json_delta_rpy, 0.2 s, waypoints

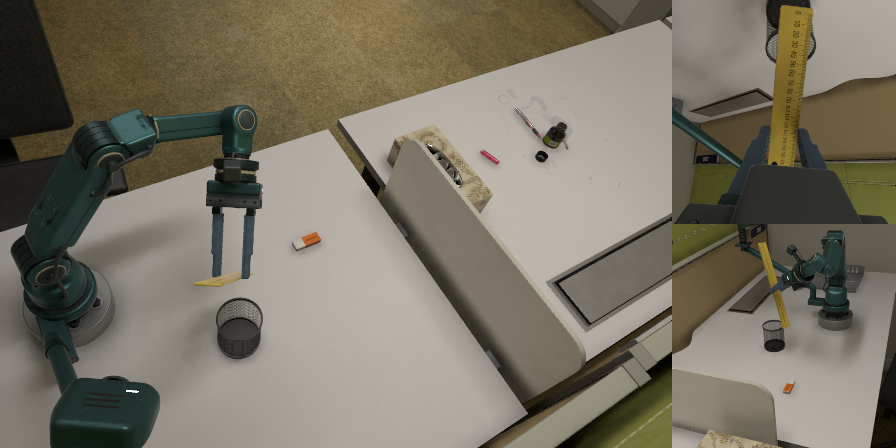R 246 -161 241, -37 -72 -58, 84 -52 11, 33. Camera 81 -529 996, 39 41 -82, 85 -49 16

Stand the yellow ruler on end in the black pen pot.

{"arm": {"position": {"x": -0.9, "y": -22.3, "z": 16.0}, "rotation": {"roll": -7.9, "pitch": 8.5, "yaw": 1.9}, "grip": 0.29}}
